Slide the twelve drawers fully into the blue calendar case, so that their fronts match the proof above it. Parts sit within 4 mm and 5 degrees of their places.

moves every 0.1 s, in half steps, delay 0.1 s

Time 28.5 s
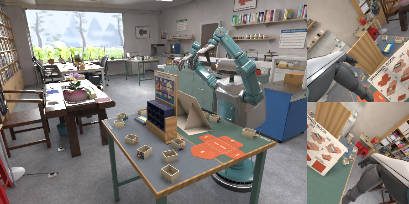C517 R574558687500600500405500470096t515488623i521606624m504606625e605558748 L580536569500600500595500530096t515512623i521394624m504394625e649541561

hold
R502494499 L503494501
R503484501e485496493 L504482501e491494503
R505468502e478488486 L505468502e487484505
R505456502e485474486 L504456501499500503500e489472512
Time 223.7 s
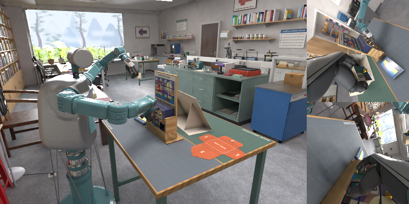C517 R496627548536591521451499587068t515505625i521588625m505588625e457574457 L459560634526594523435500576048t515485624i521423625m504422625e378545675

R508498506
hold
hold
Rm499500500
hold
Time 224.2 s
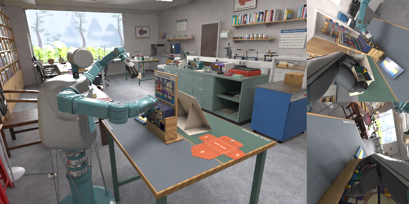C517 R497627549537591521451500587068t515505625i521588625m505588625e458575459 L459560634526594523435500576048t515485624i522423625m504422625e378545675

R487500492 L501510485500504500500
R466498480m499501500 L501528460501508497500
R450490460 L502546432503514497500
R449480437e468480431 L501558411504518494500
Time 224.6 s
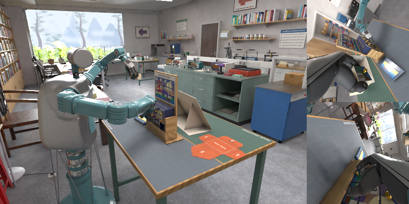C517 R494626548537591521452500588068t515505625i521588625m504588625e457574456 L459563630527594522437500578048t515485624i522423625m504422625e378545675

R461470418499500503500e460478425 L502566402504520494500
R480460405498500505500e455482429 L502568400502522495500
R492454397498500505500e450484433 L504568399502522493500
R495454394498498505500e447484438 L504568399502522493500
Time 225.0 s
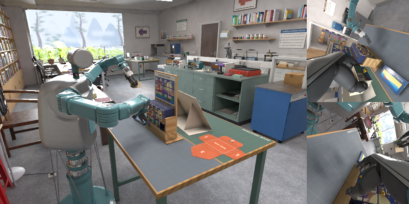C517 R486620531536591520452500588068t515505625i521588625m504589625e448570440 L460576610534592521449499586048t515485624i522423625m504422625e386544673

R498454395498498505500e448486446 L504568399502522493500
R498452395498500505500e447486450 L507566398502520493500
R498452395498500505500e447486455 L512566399502516493500
R497454393496500506500 L516566399502514493500
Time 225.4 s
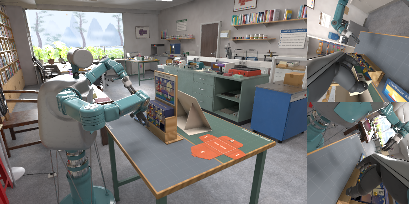C517 R485610509533592519452500588068t515505625i521588625m504589625e436567427 L461590588541590517463499593048t515485624i522423625m504422625e400540666

R499458405 L521564400502512493500
R498466425497500503500 L527562400501510491500e597524420
R498476452 L533560400501506491500e592532411
R500490477 L538560400501504491500e585542403
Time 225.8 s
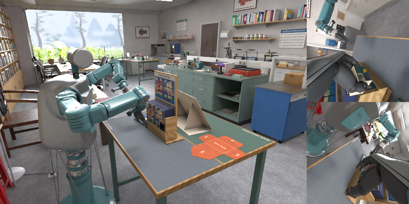C517 R484601489531594517452500587068t515505625i521588625m504589625e427566421 L465604567547587515471499596048t515485624i522423625m504422625e421542651

L544556400501500491500e574548401
L551554402501496489500e562550398
L556552403502494489500
L556552403503492490500
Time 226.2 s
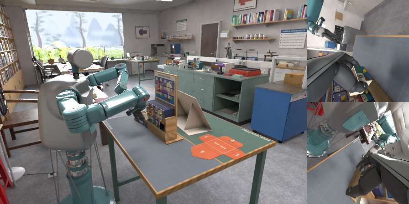C517 R484600486530594517452500587068t515505625i521588625m504589625e426565420 L474617545552584515472500596048t515485624i522423625m504422625e437551630

L558552408501492491500
L563548417501492489500
L563536444501494491500t502481497i499512498e508566436
L557518482e502558480
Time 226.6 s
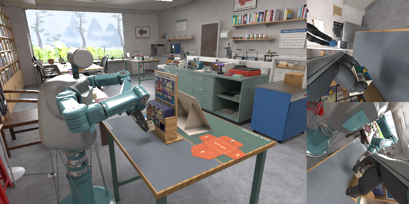C517 R484600486530594517452500588068t515505625i521588625m504589625e426565420 L485628526556581519467500594048t515485624i522423625m504422625e443563607

L545506508e499540504
L525500512e499526511
Le500520506
L503500501
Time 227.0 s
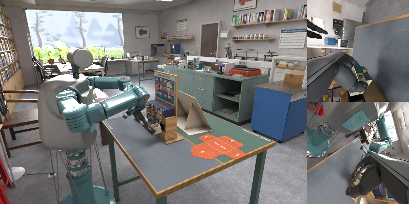C517 R484600486530594517452500587068t515505625i521588625m504589625e426565420 L494630524557580520466500594048t516485624i521423625m504422625e444572605

Le499512503
hold
hold
hold
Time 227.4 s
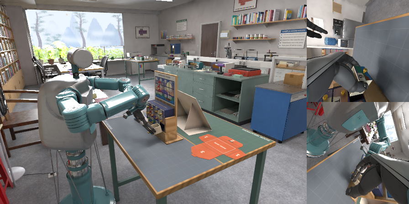C517 R484600486531594517452500587068t515505625i521588625m504589625e426565420 L494630524557580520466500594048t516485624i521423625m504422625e443574606

hold
hold
L501500502
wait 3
L508500506
L514500510501500502500e499510509
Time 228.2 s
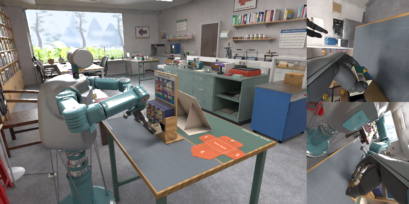C517 R484600486530594517452500587068t515505625i521588625m504589625e426565420 L494630524557580520466500594048t516485624i521423625m504422625e443574606

L516500509e498516507
L513502506e498516505
L508506504499500503500
L503508503498500505500
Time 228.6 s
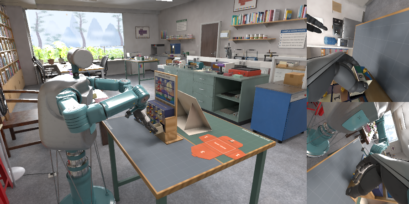C517 R484600486530594517452500587068t515505625i521588625m504589625e426565420 L497630526556580521466500594048t516485624i521423625m504422625e443577607

L500504506498498505500
L499498511496496508500t500481496m501507498
L506494506494490513500
L515490501493484517500
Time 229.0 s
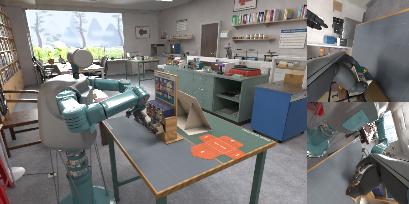C517 R484600486530594517452500588068t515505625i521588625m504589625e426565420 L497631527553583520465500594048t515485624i521423625m504422625e443577609

L519490500493484517500
L517490501494488513500e500506487
L520492504496492508500e499512490
L523494505498492505500e499512490
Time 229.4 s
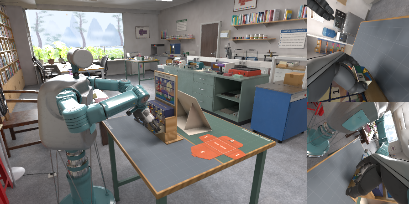C517 R484600486530594517452500588068t515505625i521588625m504589625e426565420 L500629527541589520456500590048t514485624i522423625m505422625e443577606

L528496507t503481497i499512498
L526498508500496500500
L516496505
hold
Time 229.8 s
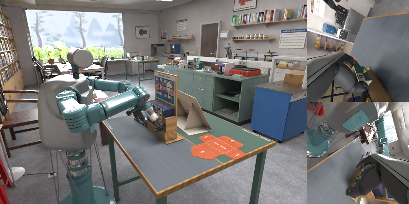C517 R484600486530594517452500587068t515505625i521588625m504589625e426565420 L505628529538590521452500588048t515485624i521423625m505422625e443578604

hold
L500500500
Lt501485498i499509499m500505499
Lt500495500i500503500m500502500
Lt500501500i500499500m500499500
Lt500501500i500499500m500499500
Lt500501500i500498500m500498500
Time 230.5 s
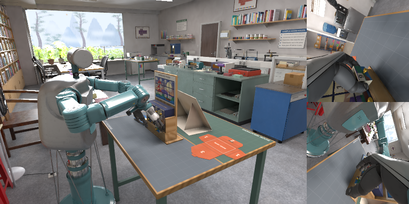C517 R484600486530594517452500587068t515505625i521588625m504589625e426565420 L506628529538590521452500588050t516487624i521422625m505421625e443578604

Lt500502500i500498500m500498500
Lt500505500i500494500m500494500
Lt500507500i500492500m500492500
hold
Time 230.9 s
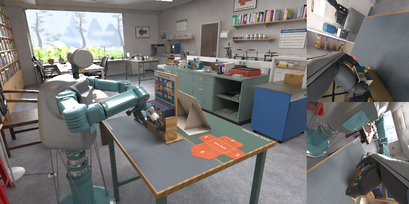C517 R484600486530594517452500587068t515505625i521588625m504589625e426565420 L506628529538590521452500587056t516490624i521418625m505418625e443578604

hold
Lt499501500
hold
L496500499
L477500487
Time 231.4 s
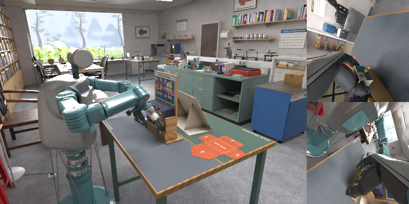C517 R484600486530594517452500587068t515505625i521588625m504589625e426565420 L506628529538590521452500587068t515495624i521412625m504412625e443578604

L457498479501500502500
L450494490
L460492512
L478494529
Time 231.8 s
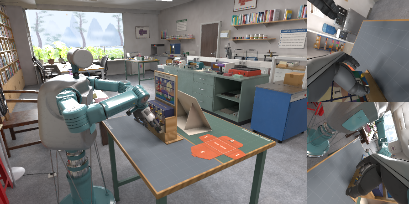C517 R484600486530594517452500587068t515505625i521588625m504589625e426565420 L499628526537590521452500588068t515495624i521412625m504412625e443578605

L499496534
L522498533
L537500528
L537500521
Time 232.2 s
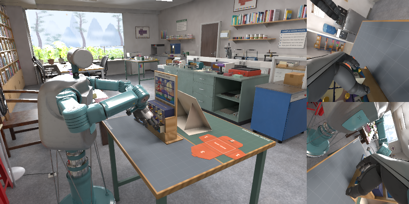C517 R484600486530594517452500587068t515505625i521588625m504589625e426565420 L498627533537590521452500588068t515495624i521412625m505412625e443578611

L526500514
L515500507
L510500505
hold
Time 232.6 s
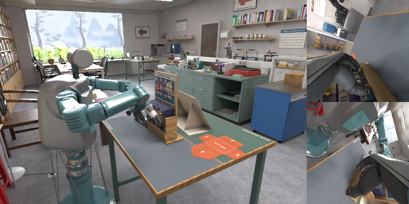C517 R484600486530594517452500588068t515505625i521588625m504589625e426565420 L504627536537590521452500588068t515495624i521412625m505412625e443578612

hold
Lm499500501
hold
L497500499m498499501
L479498488e501492502
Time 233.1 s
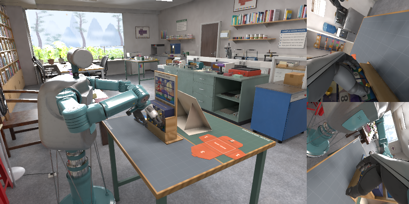C517 R484600486531594517452500588068t515505625i521588625m504589625e426565420 L504626536537590521452500588068t515495624i521412625m505412625e443578612

L457494479e501490502
L443476488498498501500
L441456506499496503500m501500499
L447436531499490503500
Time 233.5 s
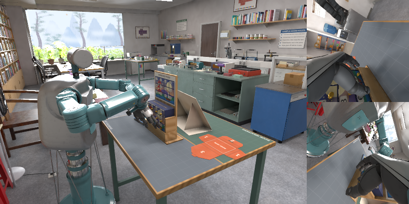C517 R484600486530594517452500587068t515505625i521588625m504589625e426565420 L495623534537591521451500587068t515495624i521412625m503411626e443576613

L453420548500486500500
L455414553502482499500
L455412553502480499500e489444542
L456412555500480500500e486440539
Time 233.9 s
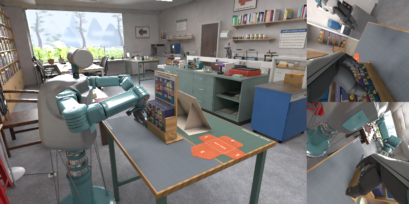C517 R484600486530594517452500587068t515505625i521588625m504589625e426565420 L484606544535590525442500581068t515495624i521412625m504411625e441568622

L454412556500478500500
L454414556503478501500
L456418555501476502500
L463432546501478502500
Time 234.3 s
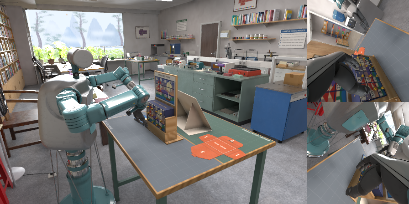C517 R484600486530594517452500587068t515505625i521588625m504589625e426565420 L475588556531590530430501571068t515495624i521412625m504411625e438557630

L472450537501482502500
L486472520499488503500
L496490508
L501498502
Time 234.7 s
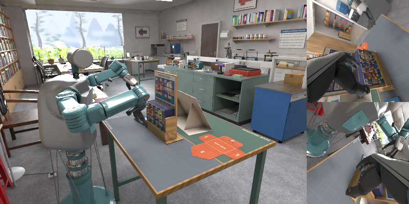C517 R484600486530594517452500588068t515505625i521588625m504589625e426565420 L470579562527591532422501563068t515495624i521412625m504411625e435550634

hold
hold
hold
hold
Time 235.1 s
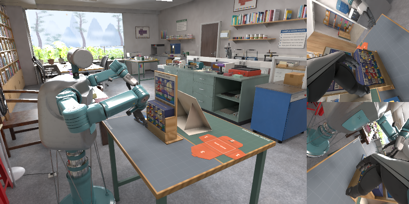C517 R484600486530594517452500587068t515505625i521588625m504589625e426565420 L470579563527591532422500563068t515495624i521412625m504411625e435550634

hold
hold
hold
hold
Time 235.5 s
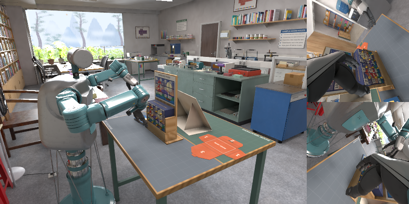C517 R484600486530594517452500587068t515505625i521588625m504589625e426565420 L470579563527591532422500563068t515495624i521412625m504411625e435550634

done
